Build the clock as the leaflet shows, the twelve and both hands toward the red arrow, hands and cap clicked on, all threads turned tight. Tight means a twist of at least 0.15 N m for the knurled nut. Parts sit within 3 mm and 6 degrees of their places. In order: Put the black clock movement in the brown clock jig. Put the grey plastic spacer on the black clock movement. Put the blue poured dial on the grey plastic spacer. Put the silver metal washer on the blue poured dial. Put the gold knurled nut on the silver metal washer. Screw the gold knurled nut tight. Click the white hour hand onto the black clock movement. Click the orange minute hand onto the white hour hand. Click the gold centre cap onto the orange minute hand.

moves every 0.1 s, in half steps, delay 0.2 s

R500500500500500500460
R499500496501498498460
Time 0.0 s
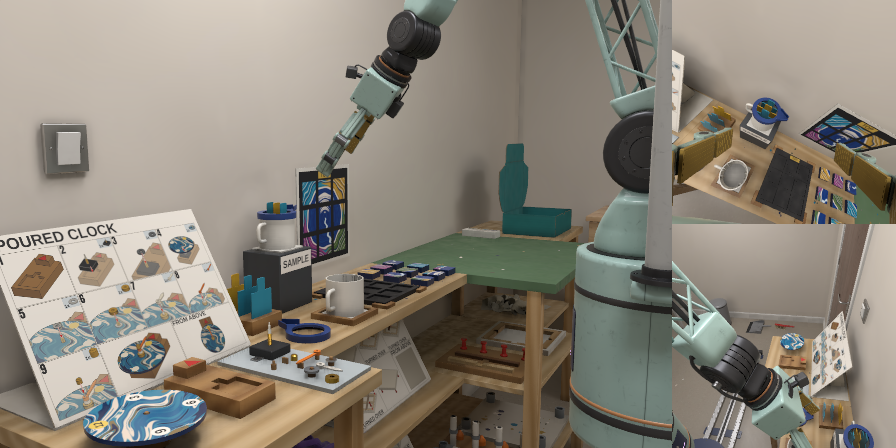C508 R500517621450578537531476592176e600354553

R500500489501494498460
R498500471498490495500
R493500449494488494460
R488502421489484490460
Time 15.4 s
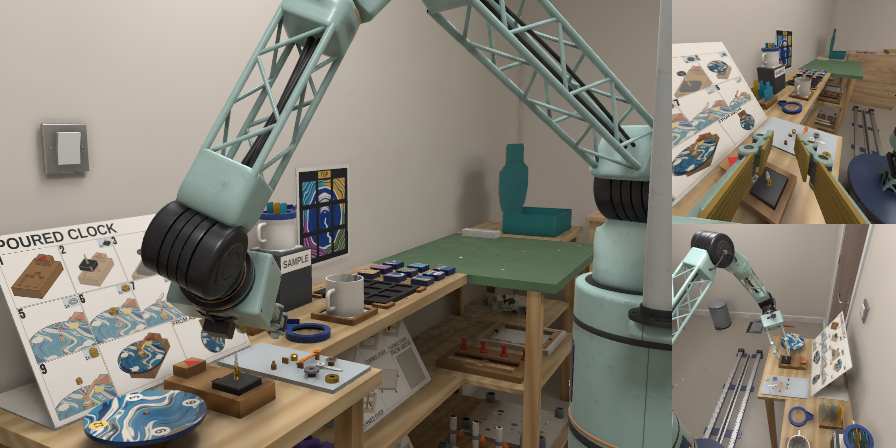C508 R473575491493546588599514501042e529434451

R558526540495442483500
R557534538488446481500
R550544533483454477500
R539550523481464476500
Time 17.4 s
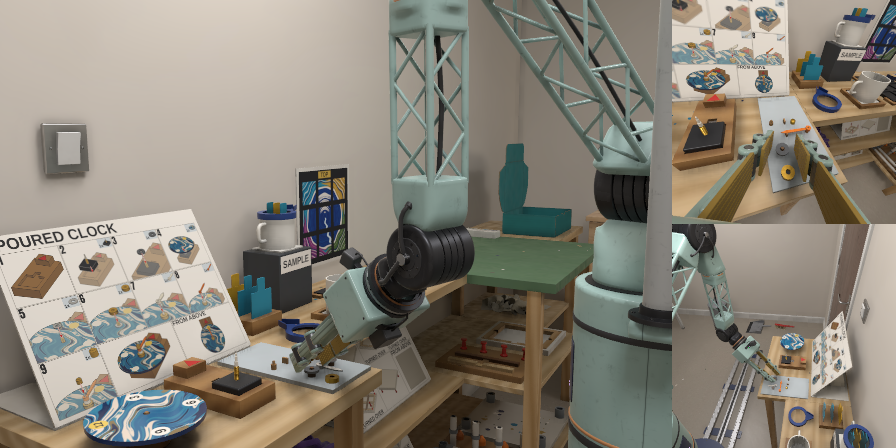C508 R491593503453562562580500560042e536423454

R500500500500500500472
hold
hold
hold
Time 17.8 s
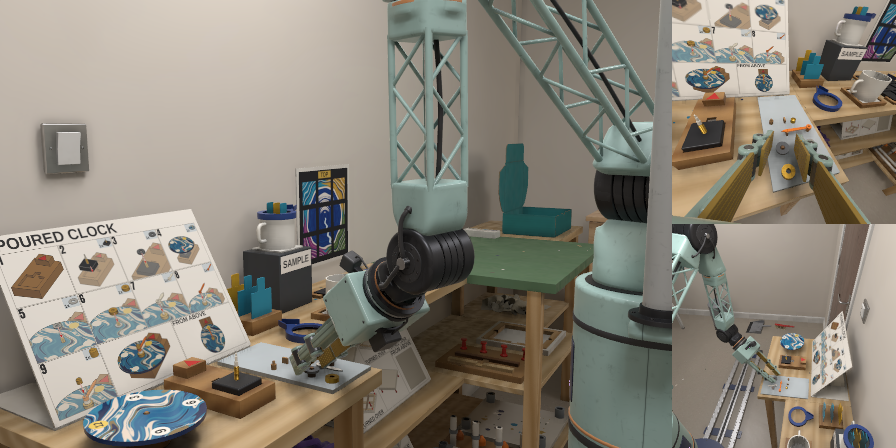C508 R491594503453562563580500560033e536423454

hold
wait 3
R500492500
R499482497
R495462496500496500500
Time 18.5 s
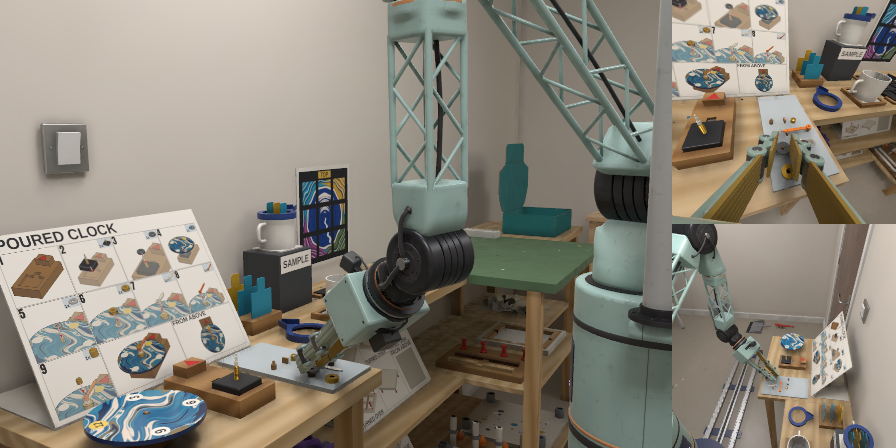C508 R491593503453562563580500560023e537423454

R490444492500490500500
R475434482500482500500
R456436469500476500500
R441452457500472500500
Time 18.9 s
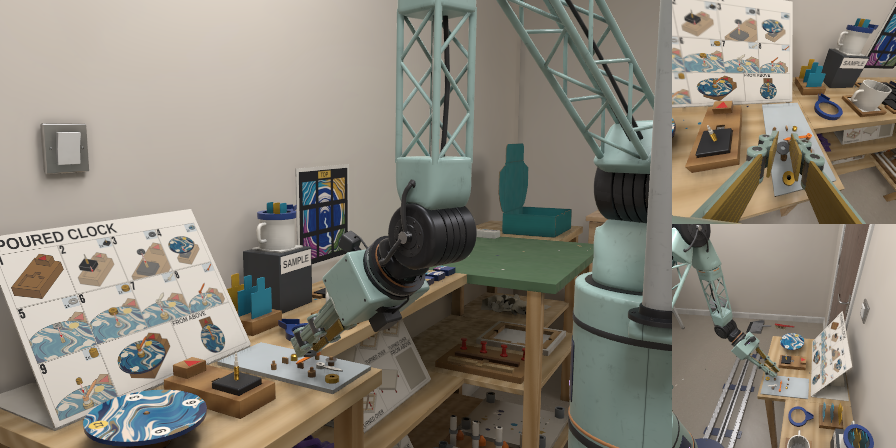C508 R487581500447563557573500568023e544412460

R432466448499472502500
R425480443501470504500
R426488446499470504500
R438498454499474504500
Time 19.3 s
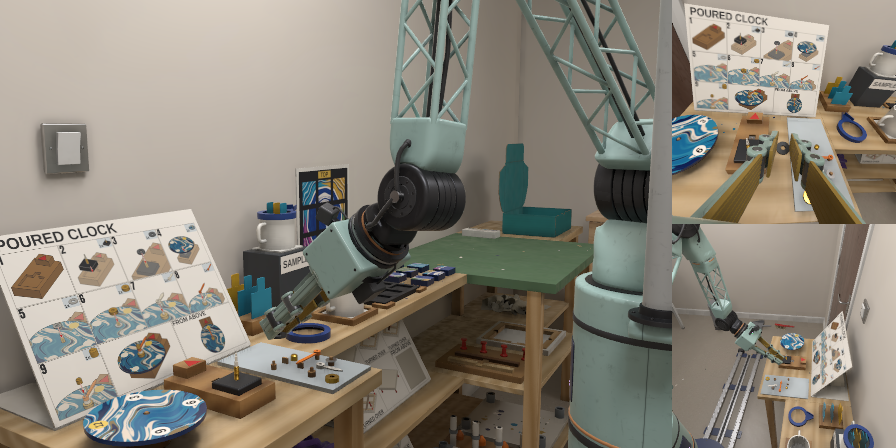C508 R472574489438562547559499581023e548406465

R454504464497478501500
R472510477497484501500
R486510491497490501500
hold
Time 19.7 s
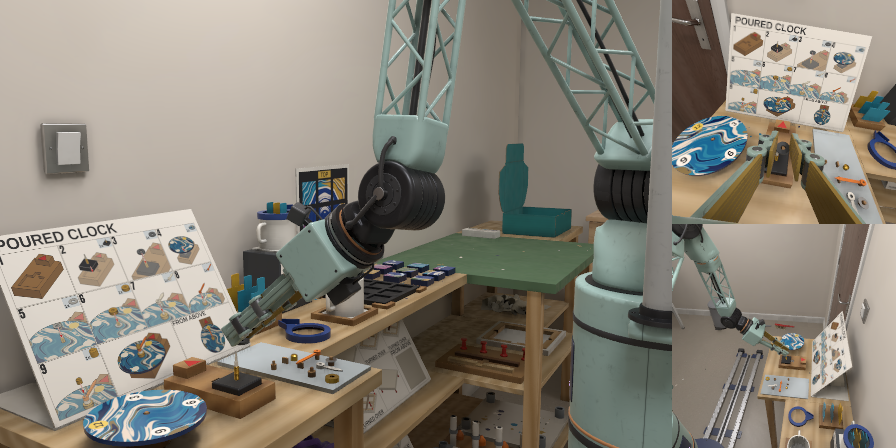C508 R463575482432563538548499587023e546407466

R500504500499498502500
hold
hold
R500502500
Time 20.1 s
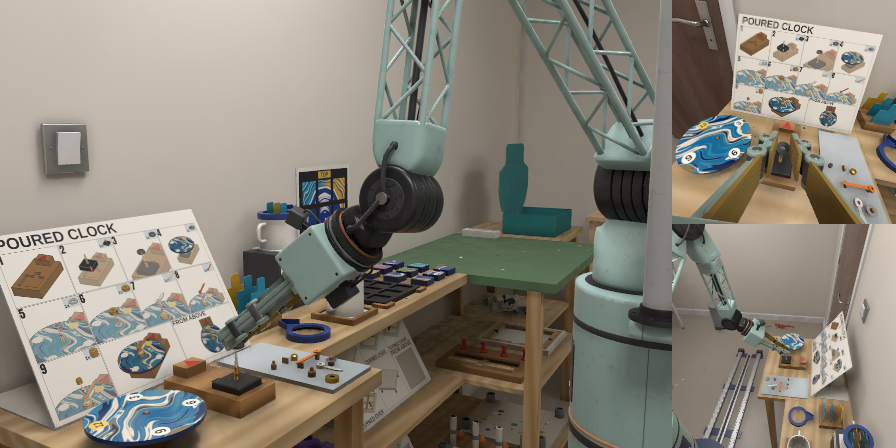C508 R463575482431562537547500588023e545408466

R501506498
R499512497
R498514499
R500516500501500498500
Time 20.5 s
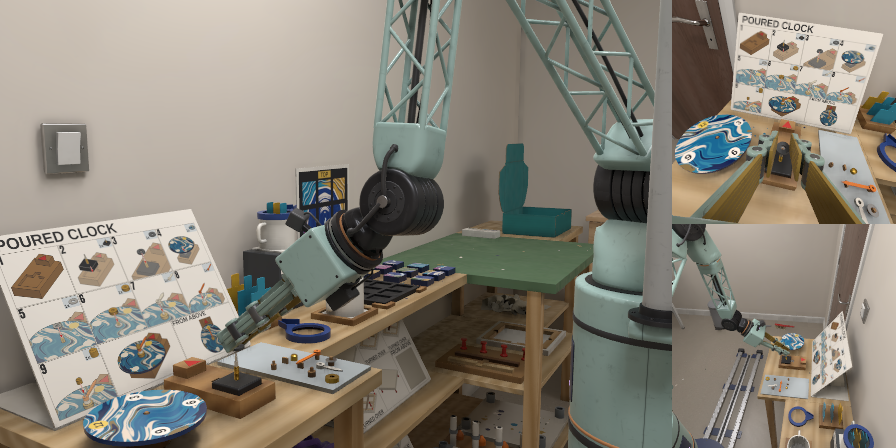C508 R463577482431562537547500588023e544409465

R502518501
R500518500
R498518499
R500518500
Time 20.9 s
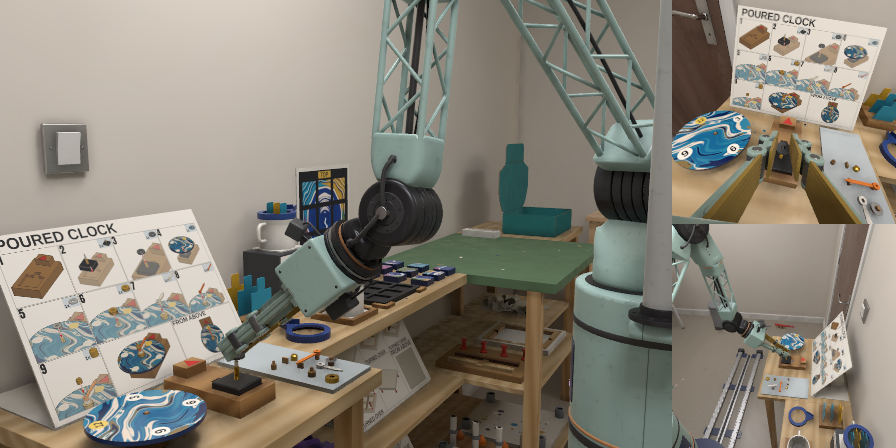C508 R463580482431562537547500588023e542412464

R500518500
R500518500
R501516498
R500518500
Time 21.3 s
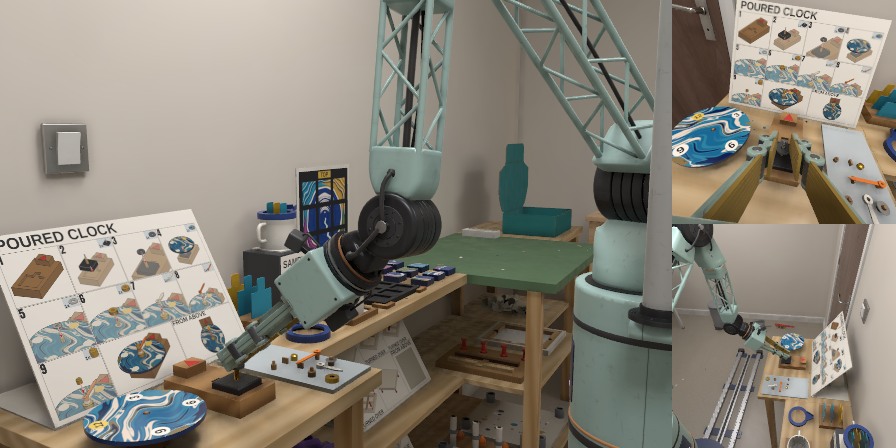C508 R463585482431562537547500588023e539415462

R502518501
R500514500
R500506500
R500502500
